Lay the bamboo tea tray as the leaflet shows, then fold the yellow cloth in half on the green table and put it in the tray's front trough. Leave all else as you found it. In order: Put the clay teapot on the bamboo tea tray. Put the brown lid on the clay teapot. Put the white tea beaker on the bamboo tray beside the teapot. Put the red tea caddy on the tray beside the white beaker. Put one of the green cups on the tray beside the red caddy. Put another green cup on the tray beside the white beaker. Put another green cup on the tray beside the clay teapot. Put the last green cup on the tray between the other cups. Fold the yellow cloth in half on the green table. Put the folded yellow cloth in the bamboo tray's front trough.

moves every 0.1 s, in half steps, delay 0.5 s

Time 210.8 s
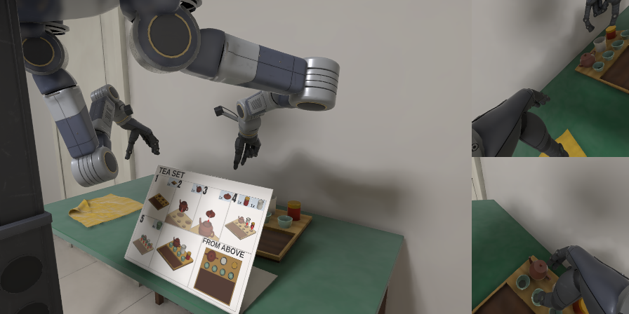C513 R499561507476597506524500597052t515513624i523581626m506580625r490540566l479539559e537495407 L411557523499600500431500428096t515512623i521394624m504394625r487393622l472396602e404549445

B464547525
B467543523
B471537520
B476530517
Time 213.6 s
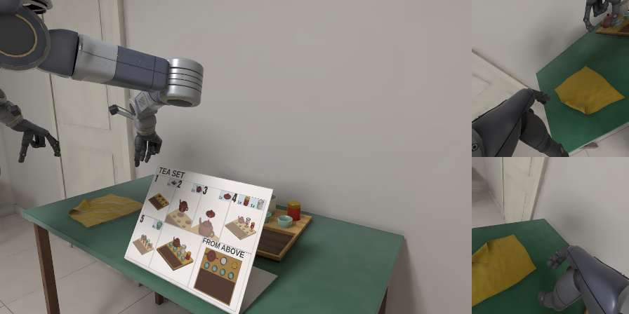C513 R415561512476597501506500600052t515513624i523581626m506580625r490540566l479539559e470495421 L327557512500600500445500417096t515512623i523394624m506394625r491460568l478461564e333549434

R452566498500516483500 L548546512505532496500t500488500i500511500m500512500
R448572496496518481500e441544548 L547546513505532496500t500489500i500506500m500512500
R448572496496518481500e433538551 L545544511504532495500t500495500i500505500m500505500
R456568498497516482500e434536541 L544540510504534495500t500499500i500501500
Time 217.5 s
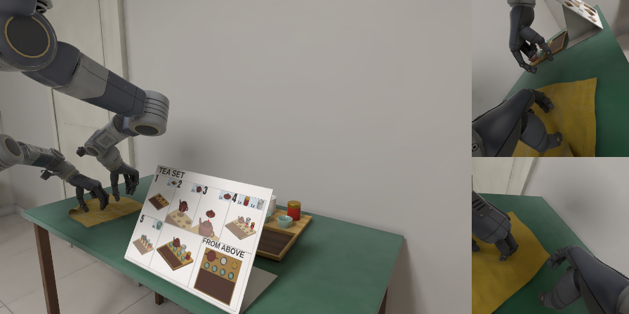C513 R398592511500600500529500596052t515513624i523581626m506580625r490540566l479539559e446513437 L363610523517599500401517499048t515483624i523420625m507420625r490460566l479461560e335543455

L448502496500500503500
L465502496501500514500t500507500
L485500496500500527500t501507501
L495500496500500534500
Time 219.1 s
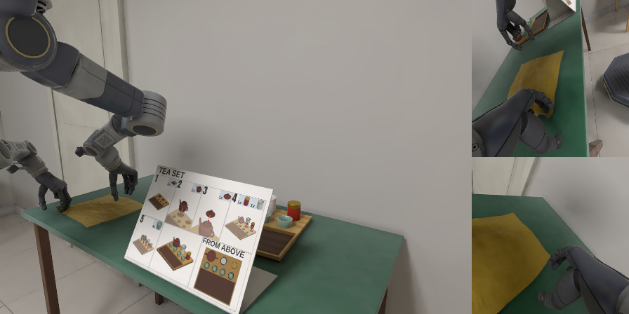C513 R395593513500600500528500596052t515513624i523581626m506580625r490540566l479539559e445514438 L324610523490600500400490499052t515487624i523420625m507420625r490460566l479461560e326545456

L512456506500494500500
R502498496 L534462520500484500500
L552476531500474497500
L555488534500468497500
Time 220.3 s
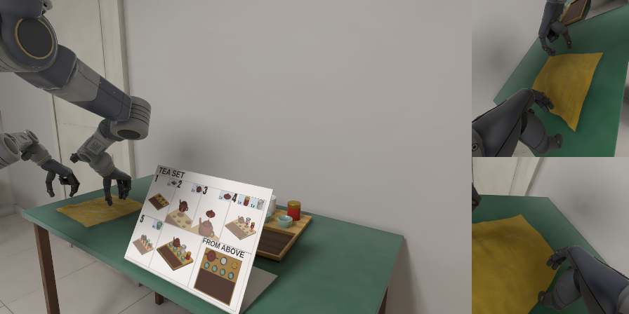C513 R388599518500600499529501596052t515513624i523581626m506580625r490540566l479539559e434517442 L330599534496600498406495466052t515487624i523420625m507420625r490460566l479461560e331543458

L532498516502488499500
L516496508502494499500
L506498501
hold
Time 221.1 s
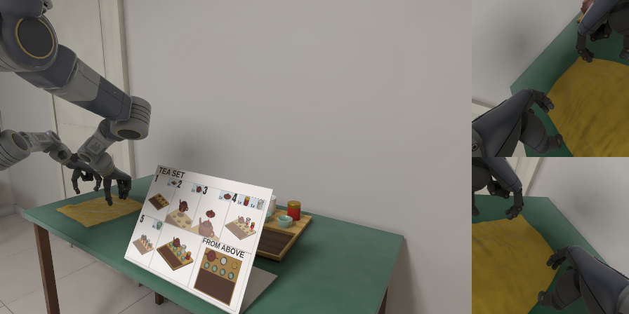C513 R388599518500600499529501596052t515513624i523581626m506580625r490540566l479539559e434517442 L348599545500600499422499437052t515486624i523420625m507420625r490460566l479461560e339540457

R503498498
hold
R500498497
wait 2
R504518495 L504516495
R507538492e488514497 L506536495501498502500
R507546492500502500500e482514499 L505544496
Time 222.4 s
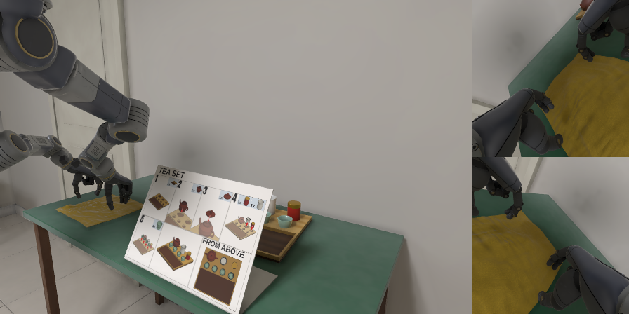C513 R389606517500600499530501595052t515513624i523581626m506580625r490540566l479539559e432519442 L349606545499600499422499437052t515486624i523420625m507420625r490460566l479461560e338541457

hold
R500502497
R500504497i501500499 L500504497m499499501
Li501499501
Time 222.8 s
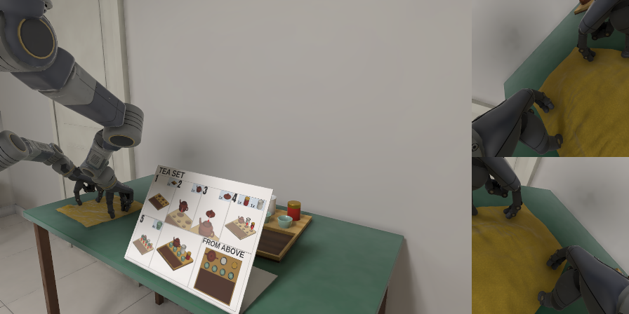C513 R390611517500600499530501595052t515513624i523580626m506580625r490540566l479539559e429521441 L349611545499600500423499437051t515486624i523420625m507420625r490460566l479461560e337541457

R499506496
L500506497
Lm500498500
Rt501499500i499500501m500500501 Li500498500
hold
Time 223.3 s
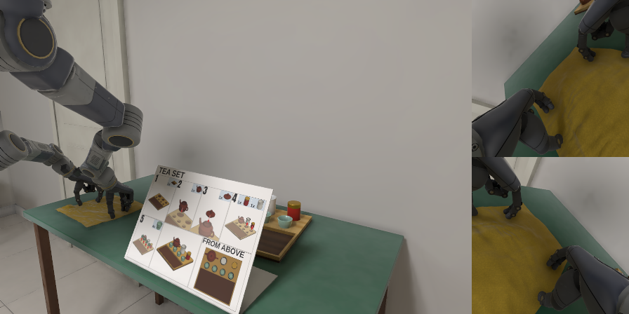C513 R390611517500600499530501595052t515513624i524580625m506580625r490540566l479539559e429521441 L349611545500600500423500437051t515487624i523420625m506421625r490460566l479461560e337541457

L500506497i500497500m500498501
R500506497500500500500
hold
Rt501508500i500491500m500492500 Lt500492500i500508500m500508500
R503506500t501512500i500488500m500488500 L503506500t500488500i500512500m500512500
R502506503i500487500m500488500 L506506501t500488500i500512500m500512500
R501506502t500512500i500486500m500487500 L503508498t500490500i500514499m500513499
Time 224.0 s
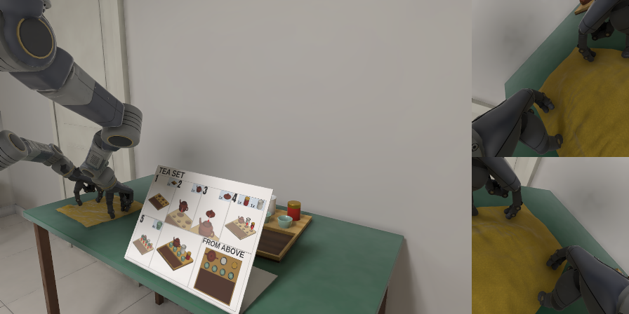C513 R389611517500600500530500595052t515513624i524580626m506580625r490540566l479539559e428521441 L349611545500600500423500437051t515487624i524421625m506420625r490460566l479461560e337541458

R502508499t500501499i500496499m500498499 L500508497t500491500i500501499m500506499
R499508498t500509498i499491498m500496498r500500499 L500508497t500498500m500505500
R499506498t501515496i498488496m500493497r500500497l500500498 L502508496t500497500m500503500
R501506502t502519496i498486497m500490498l501500497 L504508499t500496499i499506500m500501500r500500499l500500499
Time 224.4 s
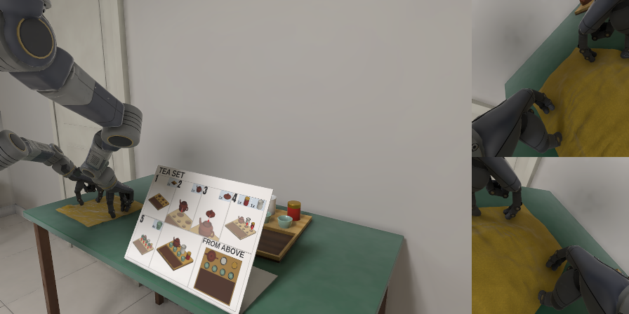C513 R390611518500600500530500595044t515516625i524575626m506576626r490540566l479539559e428521441 L350611546500600501422500437041t515481624i524425626m506425626r490460566l479461560e337541458

R502506503t501513497r500500497 L506506501t501490497i499509499m500504498r500500497l500500497
R502506503i499493498r500500497l501501497 L506506501t502483495i499511498m500506497l501500497
R501506502t500504499i500494499m500497499r500500497 L503504500i499509498m500506498r500500497
R503506500t500504499i500495499m500497499r500500497l500500498 L502504499r500500497l501499497
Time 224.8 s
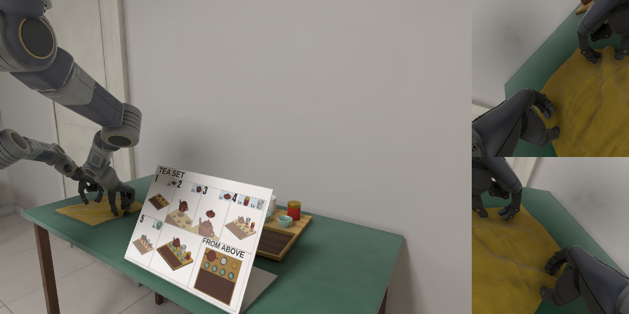C513 R390611519500600500530500595030t515523624i524569626m506567625r490540566l479539559e427521442 L350611546500600500423500437024t515471624i524429625m506436625r490460566l479461560e337540459

R503506500i500496500r500500497l500500498 L503504500t500496499i499506499m500502500r500500497
R500498497500500500500t500505499i499496500m500497500l500500498 L499498498500500500500t498512505i501499502m500495503r500500504l500500504
Rt500506499m500497500r500501498l500501498 L498498497t498509504i501497501m500497502l500501504
Rt500507498i499495499m500496499 Lt500500501i500501500m500502500r500499501l500500502
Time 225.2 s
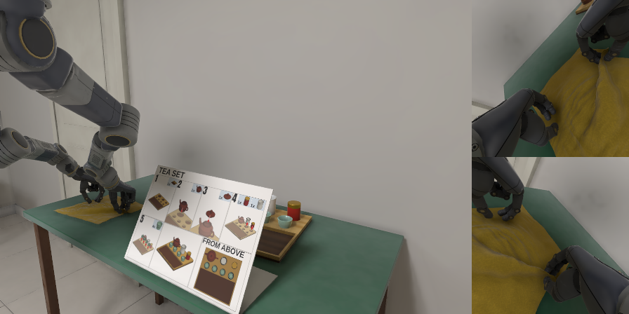C513 R391612521500600500530500595002t516541620i523557623m506557623r490540562l479539556e426521442 L352612547500600500423500437010t516462622i523435625m506440623r490460564l479461557e337539460

Rt500508498i500494499m500495499l500501499 Lt501487495i499506498m500509497r500500497l500500497
Rr499501499l500501499 Lt501486495r500500497l501500497
Lt501492497r500500497l501499498
Rt500508498m499496499r499501499l500501499 Lt500498500i500501500m499502500r500500497l501499498
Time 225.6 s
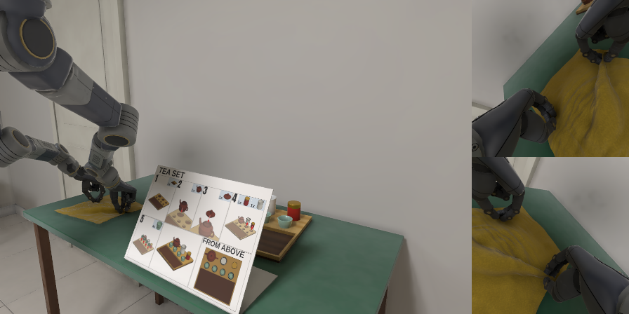C513 R391612521500600500530500595000t516540621i523554624m506556623r491540558l479539553e426521442 L352612548500600500422500437001t516457621i523440624m506443623r490460562l479460556e337539460

R498500497r500502499 Lt499509504i501498502m500499503r500500504l500500504
Rt500507498 L499496498t499506504i501500502m500501503
Rt500508498 Lt499503502i501501501m500502501
Lt499497501i500504500m500505500
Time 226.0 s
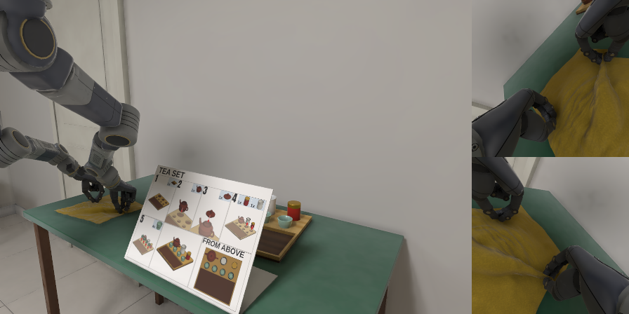C513 R391612522500600500530500595000t516539623i523553625m507554624r490541557l479541551e426521442 L352612548500600500422500437000t516454620i523443624m506447623r490460563l479461556e337539460

R500498497 L500498497t500495500i500505500m500506500
Rm500495498 Lt500495500
Ri499494498 Lt500494500i500505500
Li500505499
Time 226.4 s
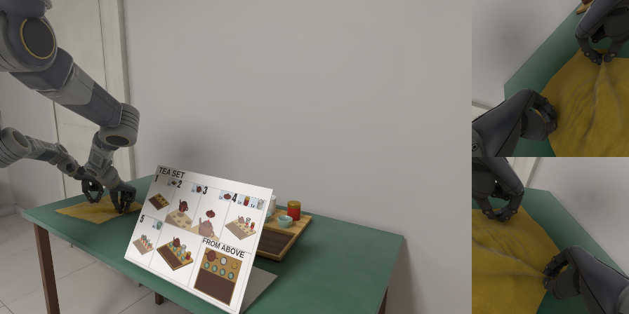C513 R391612522500600500530500595000t516539623i524552625m506554624r490543556l478542551e426521442 L352611548500600500423500437000t515460624i523443625m506447626r490460565l479461559e337539460

R500498497 L500500497i500506499
R500486497 L500488497t500491497i499505499m499506497l500500499
R500470497 L500472497t501486495i498506498m499508496r500500497l500500497
R502460499 L500462497t501483494i497507497m499509495
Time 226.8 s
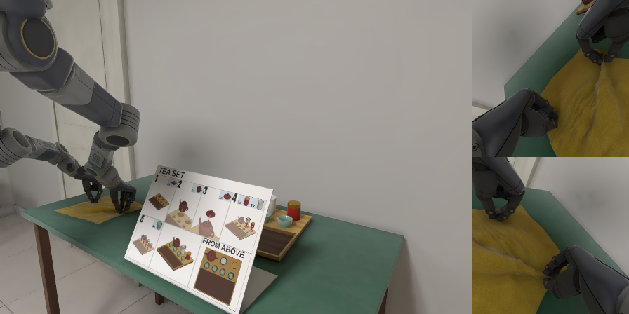C513 R391611522500600500530500595000t516539623i524553625m506554624r490543556l478542550e426521442 L352611548500600500423500437000t515458625i524447626m506450627r490460566l479461560e338539460

R500462497 L500462497r500500497l501500497
R500474497 L500474497i498506498r500500497l501499498
Lt500499499i500498501m500498499r500500497l500500498
Lr500499500l499500500
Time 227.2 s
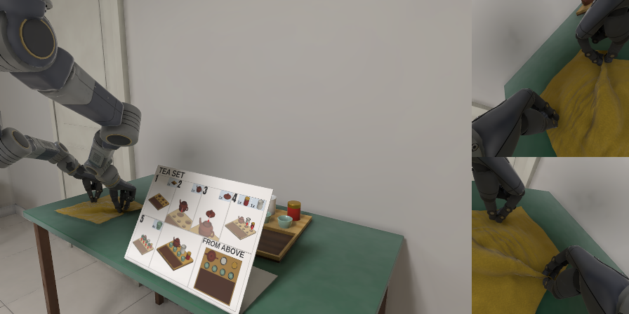C513 R391610522500600500530500595000t516539624i524552625m506553624r490543556l478542550e427521442 L352609548500600500422500437000t515457626i525450626m506451627r490460566l479461559e338539460

L500498500r500500502l500501502
Lr500500504l500500503
Lt500497499m500501499r500500502
L498500494t500503500i501495501m500496500r499500502l500500502
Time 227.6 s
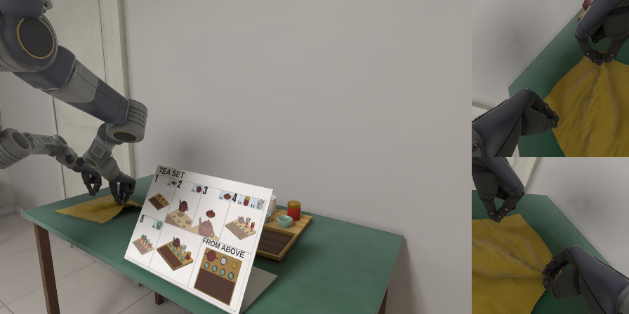C513 R391603522500600500530500595000t516539624i524552625m506553624r490543556l478542550e431518442 L352603547500600500422500437000t515458625i524451625m506451626r490460561l479460555e339540458

L495500494t500516501i502484501m500483501
R500498497 L495502494t501523500i500475500m500478501r500500502
L495502494t500524499i500477499m500478499l501500501
L494504492i499484499m500485499
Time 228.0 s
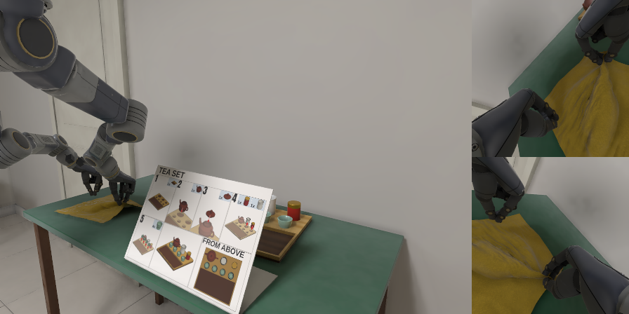C513 R391603522500600500530500595000t516539624i524552625m506553624r490543556l478542550e431518442 L352603548500600500422500437000t515458625i524449626m506449626r491460564l479461557e339539458

L493504490i499492499m500492499
L495504489
L496502491500502500500
L495502494
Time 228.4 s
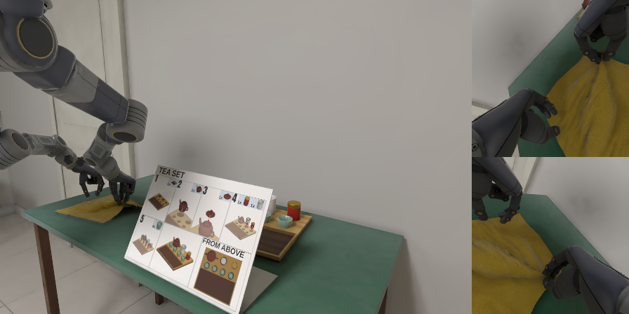C513 R391603522500600500530500595000t516539624i524552625m506553624r490543556l478542550e431518442 L352604547500600500422500437029t515475626i525431627m506431626r490460566l478461559e339540458

L496502495
L498500494
L498500494
hold
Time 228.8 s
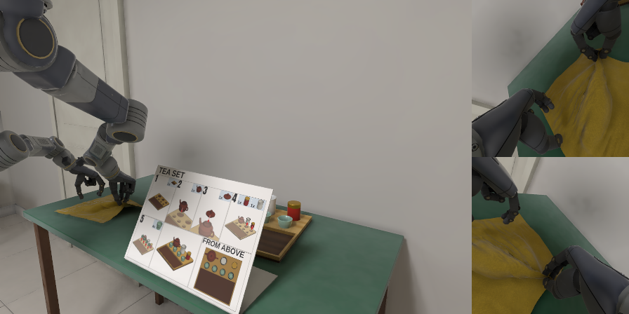C513 R391603522500600500530500595000t516539624i524552625m506553624r490543556l478542550e431518442 L350605545500600500422500437052t515486624i524420625m506420625r490460566l479461560e338541456

hold
hold
hold
hold
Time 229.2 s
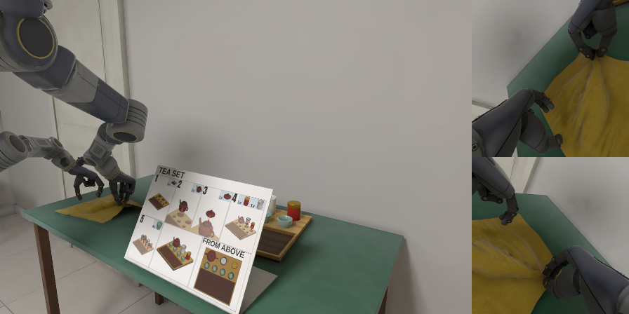C513 R391603522500600500530500595000t516539624i524552625m506553624r490543556l478542550e431518442 L349605545500600500422500437052t515486624i524419625m506420625r490460566l479461560e337541456

hold
L500496497
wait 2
L500516497
L500530497
L500528497
L500520497
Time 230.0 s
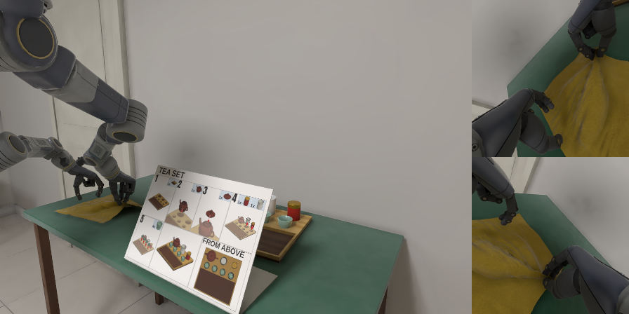C513 R391603522500600500530500595000t516539624i524552625m506553624r490543556l478542550e431518442 L349605544500600500422500437052t515486624i524419625m506420625r490460566l479461560e337541456

L500510497
hold
L500502497
hold
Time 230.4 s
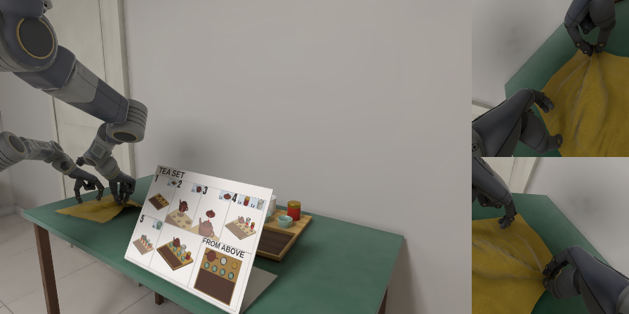C513 R391603522500600500530500595000t516539624i524552625m506553624r490543556l478542550e431518442 L349610544500600500422499437052t515486624i524419625m506420625r490460566l479461560e337541456

hold
hold
L500504497m500499501
Lt501500500
hold
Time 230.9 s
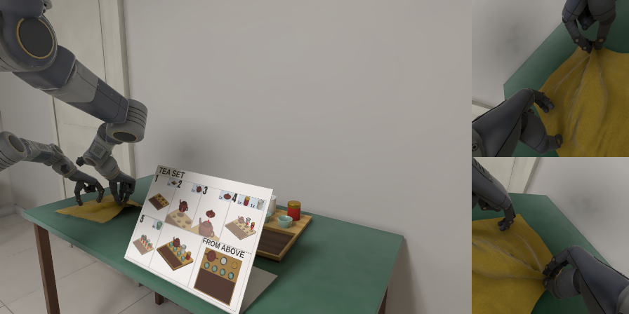C513 R391603521500600500530500595000t516539624i524552625m506553624r490543556l478542550e431518442 L350611544500600500422500437052t515487624i523420625m506420625r490460566l479461560e336541457

L500506497i501499500
hold
L499506496
Lm500498501
Lt501499500m500497501
hold
Lt500495500i500504500m500503500
L502506499t500487500i500512500m500512500
L504506499
L503506498t500488500i500512500m499512500
L503508498t500498500i499506500m499501500
L504508499t501492499i499504499m500503499r500500499l500500499
L504506499t502484497i499507498m500506498r500500497l500500497
L503506500t502479495i499509498m500509497
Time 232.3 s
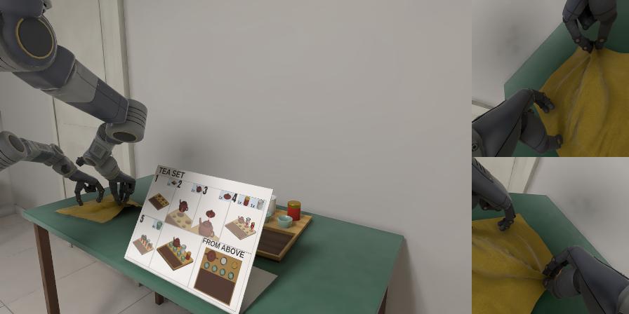C513 R391603521500600500530500595000t516539624i524552625m506553624r490543556l478542550e431518442 L350611545500600501422500437042t515483625i524426626m507425626r490460566l479461560e336541458

L507506502r500500497l501500497
L508504504t502485496i499505499m500505499r500500497
L506502501i500503500m500504500l501500498
L504502502i500502500r500500497l500500498
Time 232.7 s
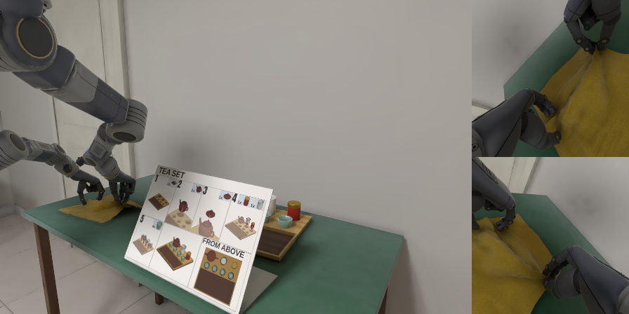C513 R391603521500600500530500595000t516539624i524552625m506553624r490543556l478542550e431518442 L351611546500600500422500437034t514480625i524433625m506431625r490460566l479461559e337541458

L504502502t500496499i500502500m500503499l500500498
L506504501t500495499i500502500m500503499r500500497l500500498
L507504502t500494499i500502500m500503500l500499498
Li500502500r499499498
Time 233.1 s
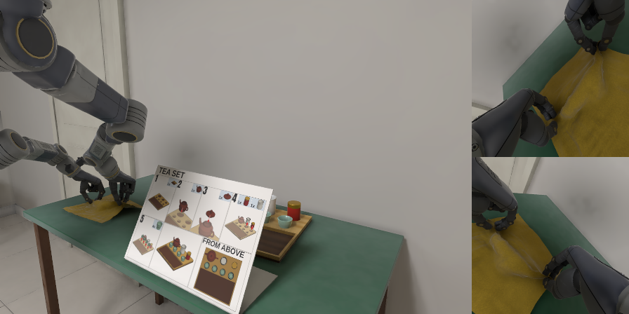C513 R391603522500600500530500595000t516539624i524552625m506553624r490543556l478542550e431518442 L352612547500600500422500437005t516461620i523443623m506440622r490460562l479461556e337540459

Lt500495499l500499499
Lt499498500i500501500m500500501l500499499
Lt499500501i500500501m500499501r500499499
Lr500498500
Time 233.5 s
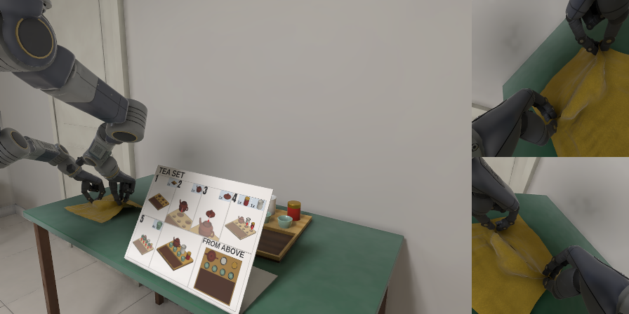C513 R391603521500600500530500595000t516539624i524552625m506553624r490543556l478542550e431518442 L353612547500600500422500437001t516460621i522446623m506444622r491460559l479461553e337539460

Lt499496500i500502500m500501500r500498500
R500498500 L500504497t500495499m500502500r500499499
Li500503499m500503499
Lt500494498l500499500
R500498497 Li499504499
L500502497
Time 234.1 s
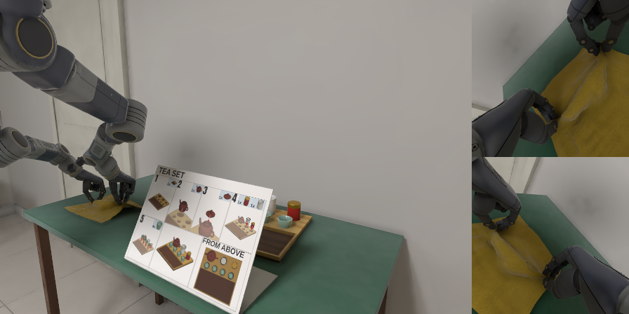C513 R391603521500600500530500595000t516539624i524552625m506553624r490543556l478542550e431518442 L354612548500600500422500437001t516461623i523446624m506445624r490457557l478459551e337539461

L500488497
R499502498 L500470497m500502500
L500460497
L499462496
L499478496t500494499i500504499
L499492498m499502499
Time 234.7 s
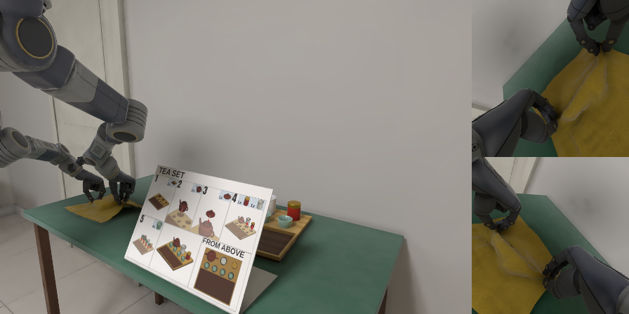C513 R391603521500600500530500595000t516539624i524552625m506553624r490543556l478542550e431518442 L354612548500600500422500437000t516461623i523446625m506446623r490457556l478458551e337539461

L500498500t500494498m499503499
Lt500494498i499505499
Lt500494498m500503499
hold
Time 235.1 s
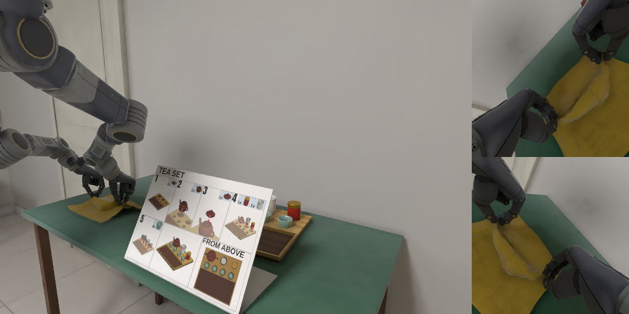C513 R391603522500600500530500595000t516539624i524552625m506553624r490543556l478542550e431518442 L354605548500600500422500437000t516460622i523447624m506447624r490457556l478458551e338540458

Lt500493498i499505498
R504490502 L501490502m500503499
R515472514 L509470516
R525452524502500499500e515472511 L516450528502500499500
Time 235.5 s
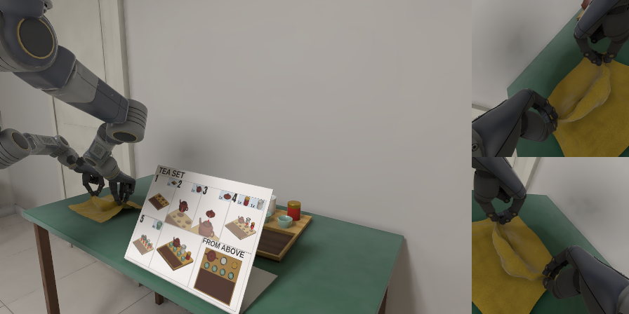C513 R391603522500600500530500595000t516539624i524552625m506553624r490543556l478542550e431518442 L354604548500600500422499437000t516459623i524447625m506448624r490457556l478458551e338540459

R530438530504500499500e521466512 L519436536502500496500t500492497i498505498
R533432535509500498500e523468508 L521428542505500494500
R530428535510500497500 L521426542507500492500
R528424531512500496500 L519424536509500488500
R525422527515500494500 L517420530511500487500
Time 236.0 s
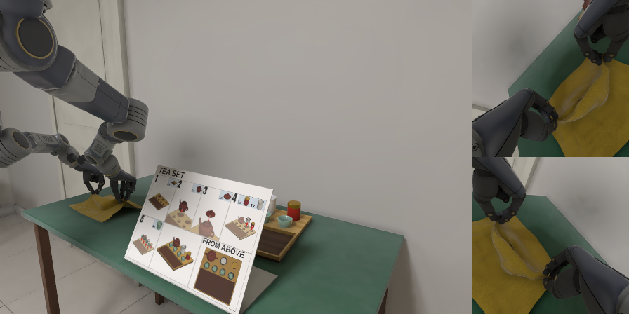C513 R392600523500600500530500595000t516539624i524552625m506553624r490543556l478542550e432517443 L354601549500600500422500437000t516459623i524447625m506448624r490457556l478458551e339539460

R513436508517500493500e522480499 L505434511511500487500
R487474472516500495500e520500490 L483472473511500485500i499506498e505518474
R466514443516500495500e510524483 L461512444511500485500e495542446
R459540434518500494500e497542480 L454540437512500486500e482550439
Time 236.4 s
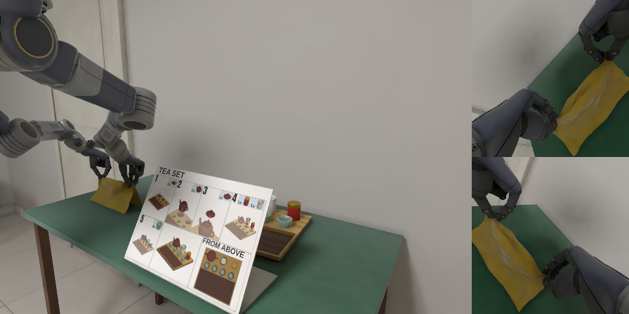C513 R399586531501600505530495595000t516539624i524552625m506553624r490543556l478542550e437510444 L359586559504600503422505438000t516459623i523447625m506448624r490457556l478458551e341533467

R458554436518500494500e486552478 L455556439512500486500e475548439
R462562441518500494500e477554479 L457564442511500485500e472542441
R463564443518500494500e471552481 L459568444511500485500e469536444
R464564444516500495500e466548480 L460568442511500487500e467530448
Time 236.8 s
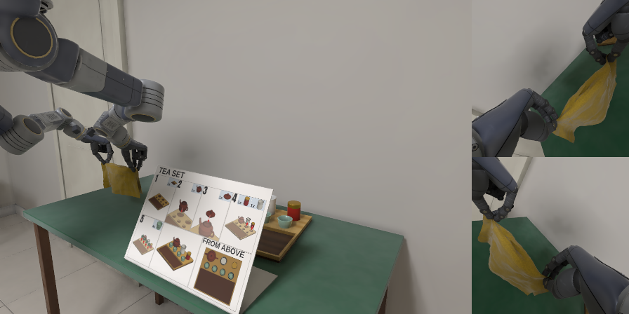C513 R401574533505598517529482594000t516539624i524552625m506553624r490543556l478542550e443506443 L360574561515598511423518438000t516459623i523447625m506448624r490457556l478458551e343532466

R464562444514500495500e461546481 L460564442511500487500e468524454
R463560443514500495500t500508497e457544482 L460560442509500488500
R462556441512500496500e457542482 L460556442507500490500
R462548441508500497500e460536482 L462550441
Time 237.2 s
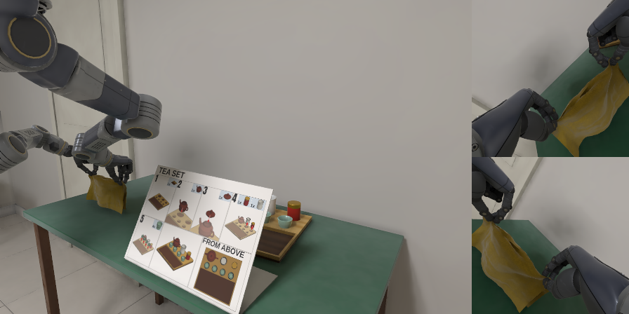C513 R392585520509595531528468590000t516539624i524552625m506553624r490543556l478542550e441517438 L352584548525595520426532441000t516459623i524447625m506448624r490457556l478458551e338543452

R465540446e467528485 L465540446503500498500
R474530457 L472528459502500499500
R483518470 L481520471
R492508486 L492508486
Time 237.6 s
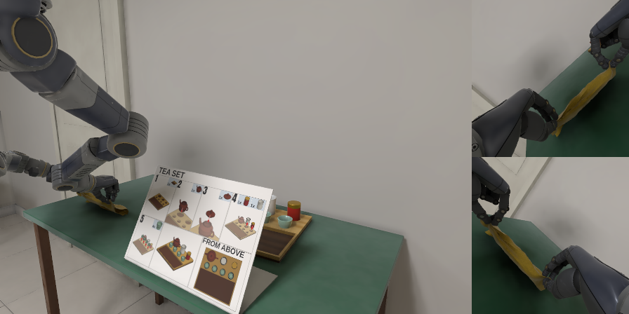C513 R384598509513590542527457586000t516539624i524552625m506553624r490543556l478542550e433527434 L343598536534590527430544444000t516459623i524447625m506448624r490457556l478458551e331549441

R499502496500500500500
L500498497
L500498497
Rt500507498i498496499m500498499l500500501 Lt500494498i499504498m500502499
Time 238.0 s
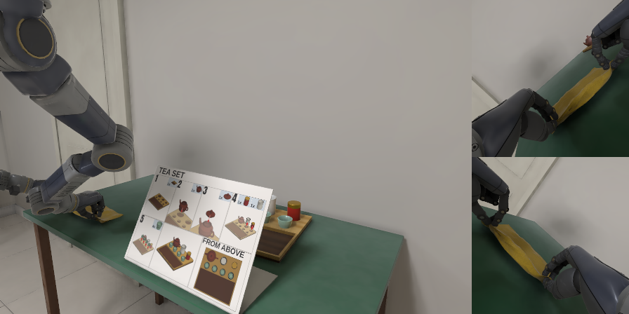C513 R376608497514588545526453584000t516539623i524552625m506553624r490543556l478542550e424535430 L335608525537588530431548445000t516459623i524447625m506448624r490457556l478458551e324552432

Rt500497500i500505501m500506501r500499502 Lt500504500i500495500m500493501r500501502l500501501
R502496499t499484501i500515501m500518502r500498507l501498505 L500496497t499517501i500482500m501481501r500502507l501501504
Rt499478501i500519500m500523501r500498506l501498508 Lt499524501i501479500m500478501r500502509l501502505
Ri499516500 Li500482500m500483500l500501503
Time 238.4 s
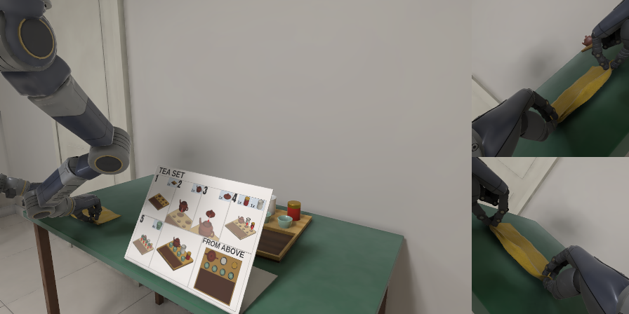C513 R375609496514588545526453584000t516539623i524552625m506553624r490543556l478542550e424535430 L335609524537588529431547445000t516459623i524447625m506448624r490457556l478458551e324552431

Ri500511500r500500502l500499504 Lm500492500r500500504l500500502
Ri500506500r500500502 Li499497500l500500502
Rt500497500r500500502 Lt500503501
R500498497498500501500t500496500r500500502 L502498499500500503500t500503501l500500502
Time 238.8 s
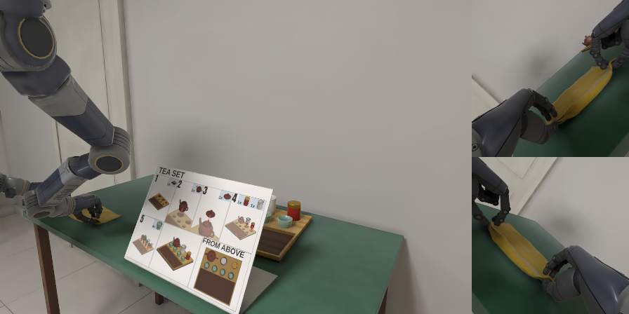C513 R375608496514588545526453584017t515531624i524561626m506564626r490541560l479540554e424535430 L334608524537588529431547445017t515468624i524437625m506436625r490459561l478459554e324552431

R500494500491500504500 L502494499494500509500
R501488502482500506500r500499501 L502488499488500514500t500503500l500500501
R502482503476500508500t500499500 L506482501484502519500t500501500l500501501
R502482503472500509500t500501500e525478514 L506480501481500524500
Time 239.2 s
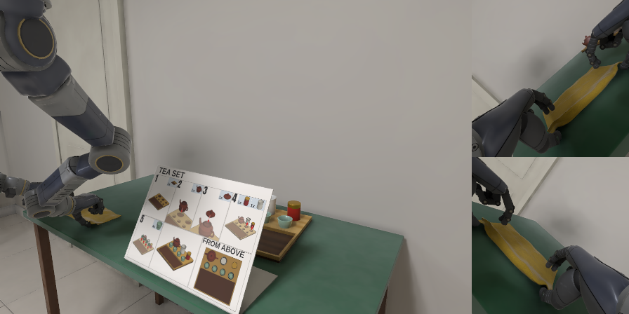C513 R375608496514588545526453584042t515519624i524576626m506577625r490541564l478539559e424535430 L334608524537588529431547445042t515481624i524424625m506424625r490460566l478460557e324552431

R502482503469500508500e522476516 L506480501479500525500t500499500
R502482503468500511500e519478513 L506482501479500525500l501500500
R501482502470500510500 L504482502482500526500
R501482502474500509500 L503482500484500522500
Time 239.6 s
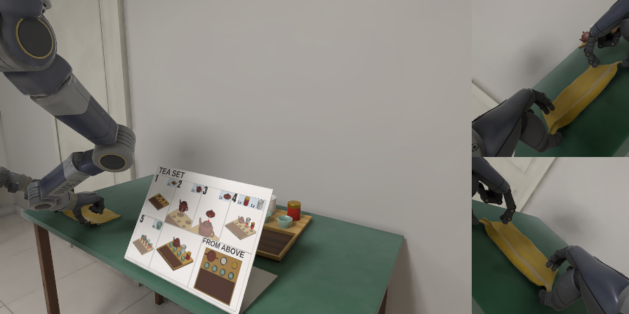C513 R375607496511593536528463588046t515516624i524576626m506577625r490540566l479539559e427534430 L334607524530592523428538442045t515484624i524424625m506424625r490460566l478460559e323552430

R501486502482500506500 L502486499487500517500
R503490500488500504500 L500490500493500510500
R500494497
L500496497
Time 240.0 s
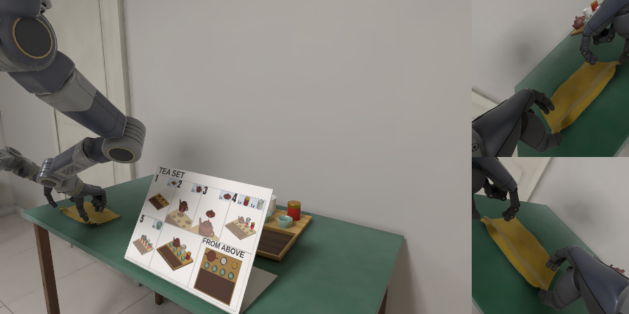C513 R376603496504599513530486594045t515517624i524576626m506577625r490540566l479539559e432529433 L335604524511599508423514438045t515483624i524424625m506424625r490460566l479461559e326551432

hold
hold
R499516498500502500500 L505518496498502501500
R498534497500506500500 L508534497500504503500
